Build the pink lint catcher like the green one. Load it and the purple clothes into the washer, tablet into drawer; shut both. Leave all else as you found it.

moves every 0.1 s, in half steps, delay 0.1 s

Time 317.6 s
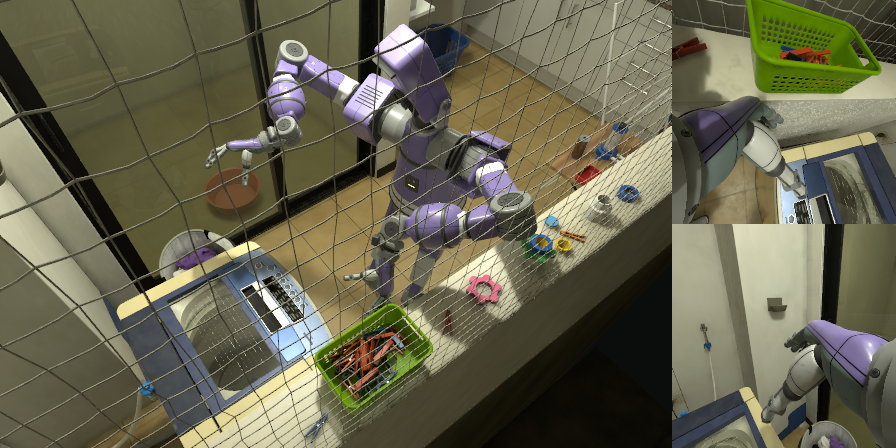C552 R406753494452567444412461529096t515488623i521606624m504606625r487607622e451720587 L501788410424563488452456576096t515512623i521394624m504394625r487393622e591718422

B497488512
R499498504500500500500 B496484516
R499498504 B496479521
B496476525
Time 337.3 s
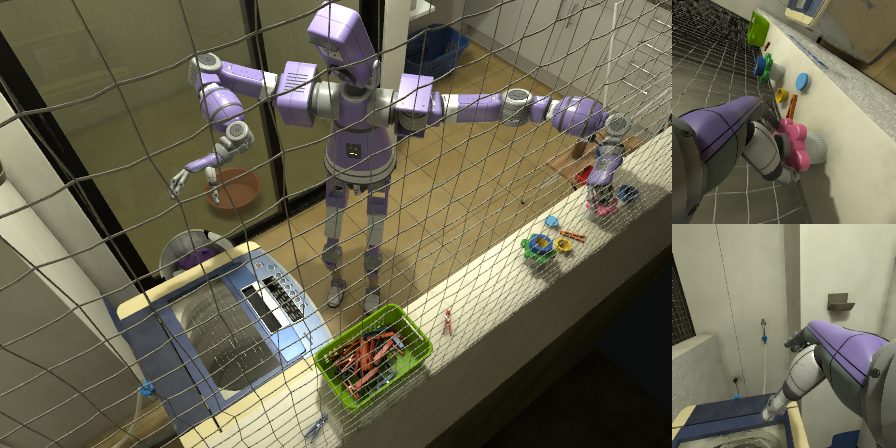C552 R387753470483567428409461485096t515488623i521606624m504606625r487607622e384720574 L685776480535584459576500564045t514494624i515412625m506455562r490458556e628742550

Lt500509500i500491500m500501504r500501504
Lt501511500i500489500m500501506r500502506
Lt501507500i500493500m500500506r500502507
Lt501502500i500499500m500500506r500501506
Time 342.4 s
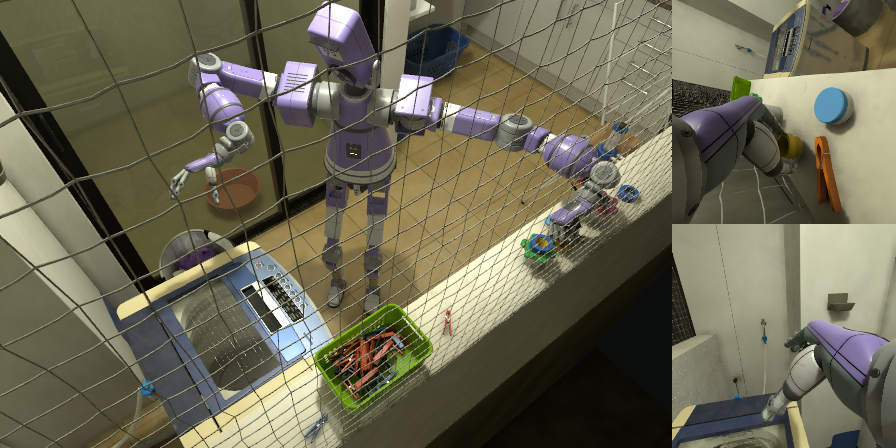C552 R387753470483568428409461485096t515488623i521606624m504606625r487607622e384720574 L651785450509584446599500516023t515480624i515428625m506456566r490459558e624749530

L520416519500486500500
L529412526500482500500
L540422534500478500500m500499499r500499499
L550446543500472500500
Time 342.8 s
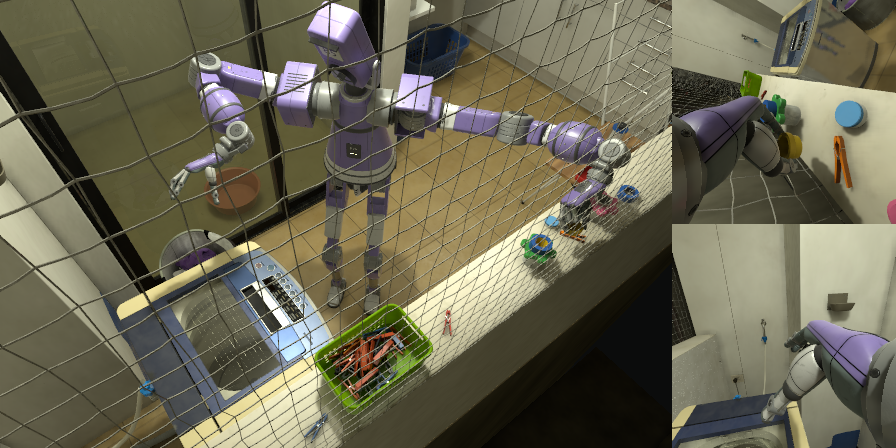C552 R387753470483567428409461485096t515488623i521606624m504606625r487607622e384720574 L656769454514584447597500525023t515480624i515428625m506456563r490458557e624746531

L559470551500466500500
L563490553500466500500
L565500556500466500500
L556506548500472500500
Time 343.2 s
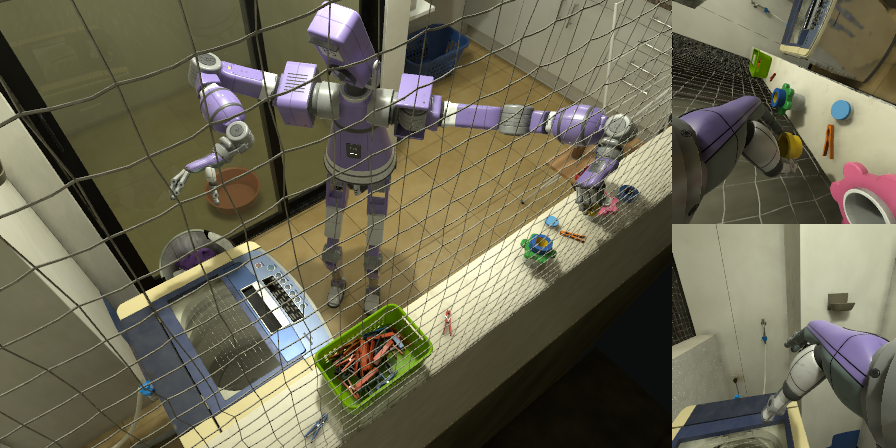C552 R387753470483567428409461485096t515488623i521606624m504606625r487607622e384720574 L668761465526584452588500547024t515480624i515428625m506455563r490457556e626743539

L549508541500478500500
L544510534500484500500
L536512531500490500500
L534512529500492500500
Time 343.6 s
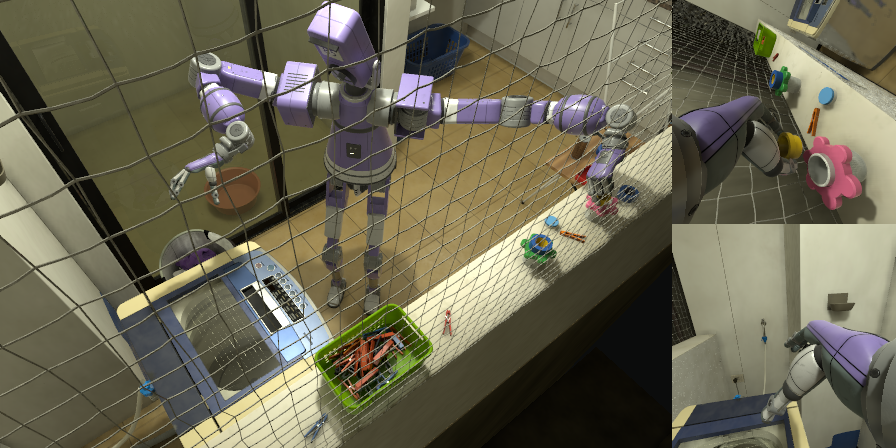C552 R387753470483567428409461485096t515488623i521606624m504606625r487607622e384720574 L679763474533584457579500561024t515480624i515428625m506455563r490457556e627742546

L531510527500494498500
L518506515
L507502505
hold
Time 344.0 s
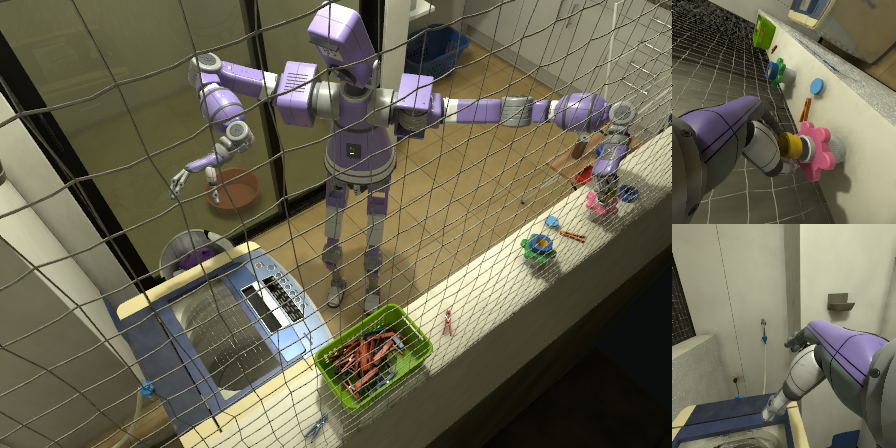C552 R387753470483567428409461485096t515488623i521606624m504606625r487607622e384720574 L685765480535584458577500564024t515480624i515428625m506455563r490457556e627742545

hold
hold
L502502502
L502504502
L502506502
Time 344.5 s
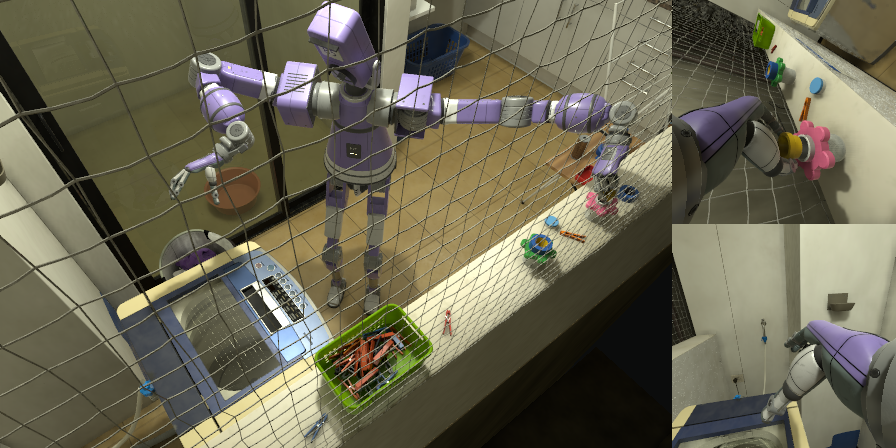C552 R387753470483567428409461485096t515488623i521606624m504606625r487607622e384720574 L685765480536584458577499564024t515480624i515428625m506455563r490457556e627742545

L502510500
L500510500500500502500
L500512500
L500512500
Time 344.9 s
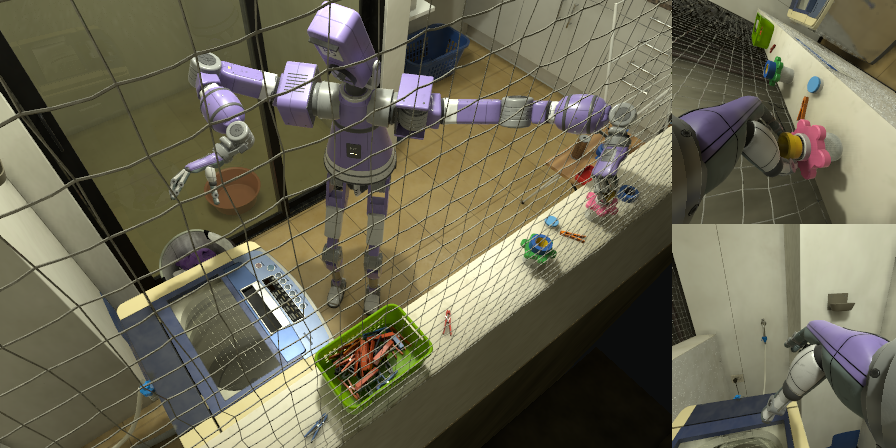C552 R387753470483567428409461485096t515488623i521606624m504606625r487607622e384720574 L685767480535584458577500564024t515480624i515428625m506455563r490457556e627742545

L500512500
L500510502
L500498500
hold
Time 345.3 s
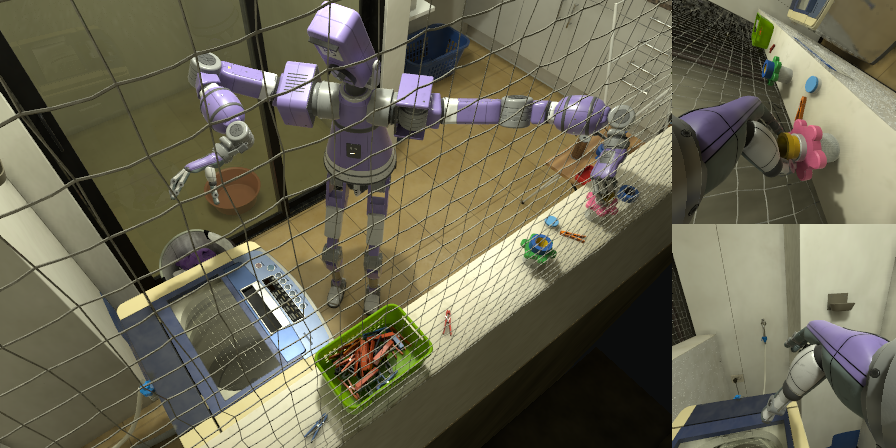C552 R387753470483567428409461485096t515488623i521606624m504606625r487607622e384720574 L685769480535584458577500564021t514479624i515429625m506455563r490457556e627743546

Li502513497
hold
hold
hold
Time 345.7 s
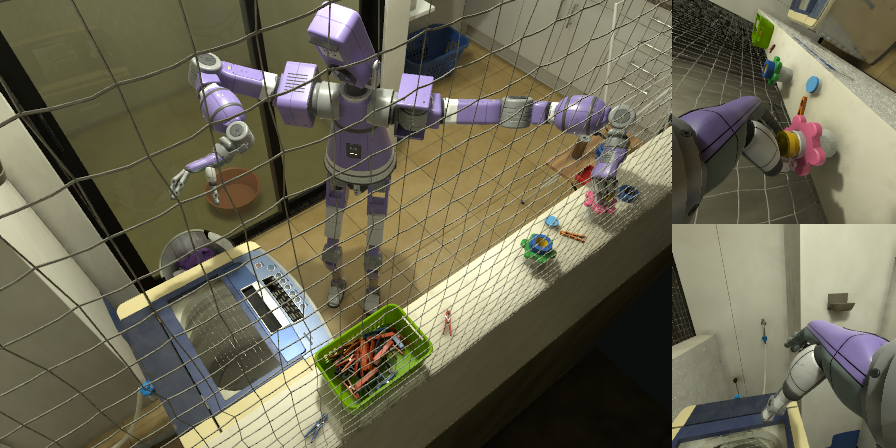C552 R387753470483568428409461485096t515488623i521606624m504606625r487607622e384720574 L685768480535584458577500564020t515478624i515430625m506455563r490457556e627743546

L500502500
hold
L500504500
L500504500
L500504500
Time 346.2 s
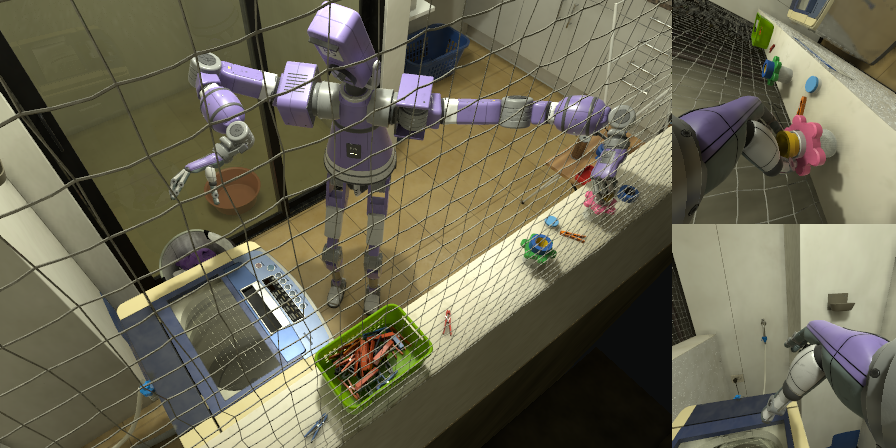C552 R387753470483567428409461485096t515488623i521606624m504606625r487607622e384720574 L685769480535584458577500564020t515478624i516430625m506455563r490457556e627743546

L500504500
L500506500
hold
L502504500t502487498
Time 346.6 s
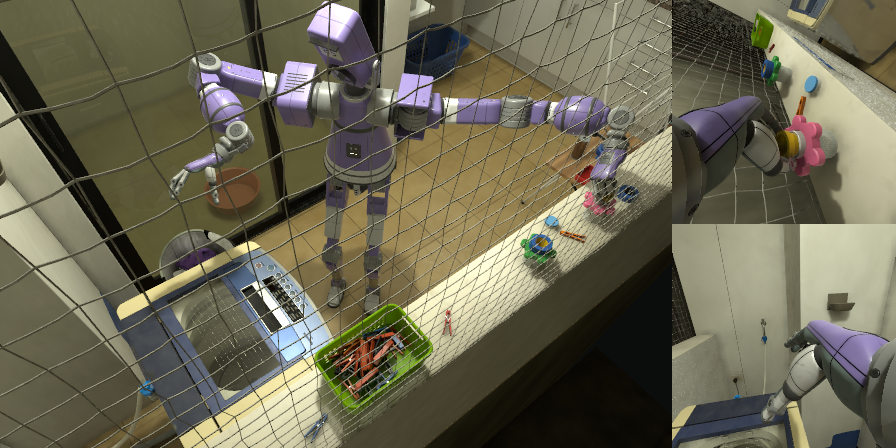C552 R387753470483567428409461485096t515488623i521606624m504606625r487607622e384720574 L685769480535584458577500564020t515478624i515431625m506455563r490457556e627743546

L500504500
L500506500
L500500500
hold
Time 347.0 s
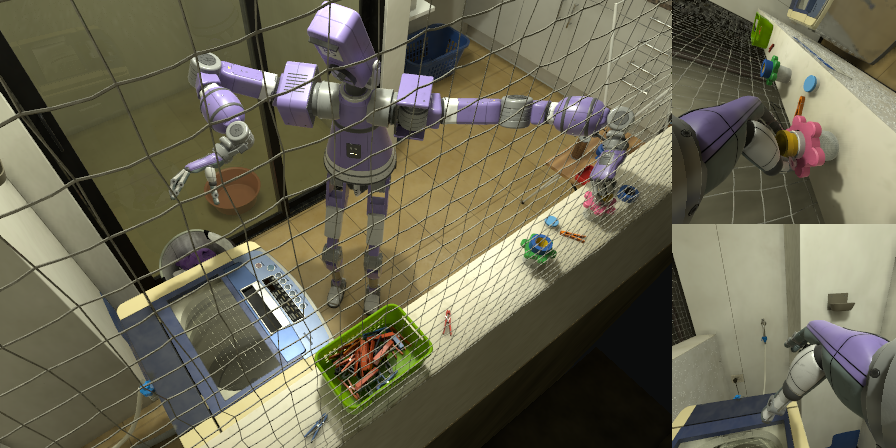C552 R387753470483567428409461485096t515488623i521606624m504606625r487607622e384720574 L685770480535584458577500564018t515477624i515431624m506455563r490457556e628743547

hold
L500500500
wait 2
Lt501491498i501509499
Lt500497500i500503500
Lt500501500i500499500
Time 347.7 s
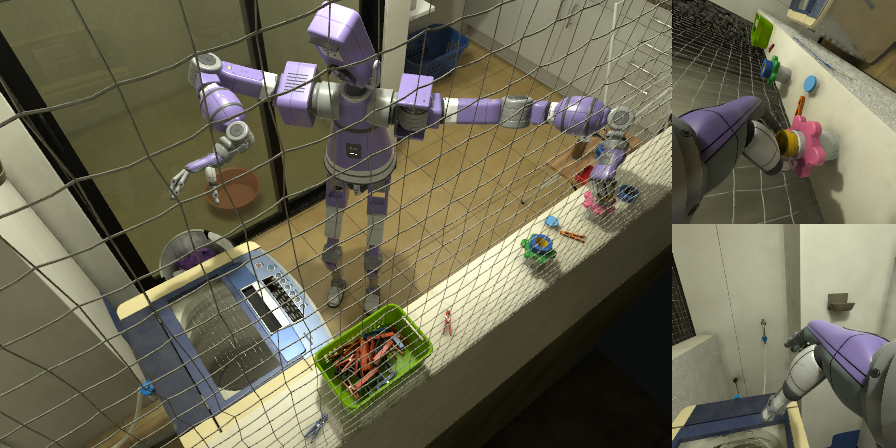C552 R387753470483567428409461485096t515488623i521606624m504606625r487607622e384720574 L685770480535584458577500564019t516477624i515431625m506455563r490457556e628743547

Lt500501500
Lt500501500i500498500
Lt500502500i500498500
Lt500507500i500494500m500501502r500501502
Lt500510500i500489500m500501506r500501505
Lt500508500i500491501m500502507r500501505
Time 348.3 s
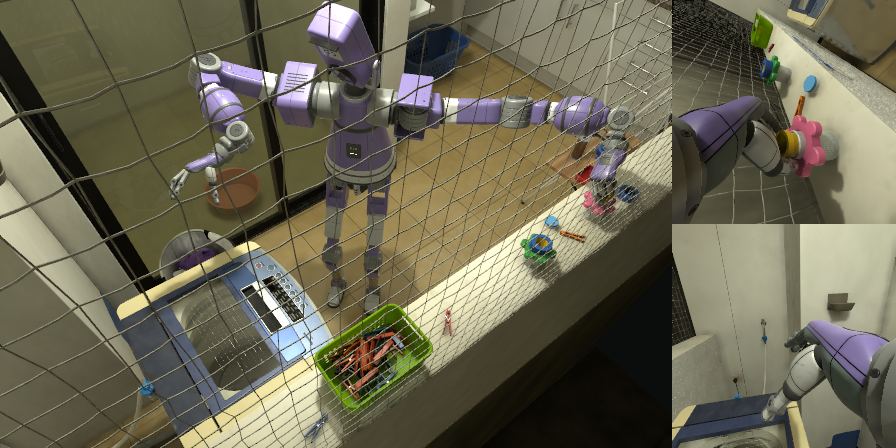C552 R387753470483567428409461485096t515488623i521606624m504606625r487607622e384720574 L685770480535584458577500564027t515483624i515425625m506456564r490458557e628743547

Lm500501507r500501506
Lm500500505r500501505
Lm500499504r500501504
hold
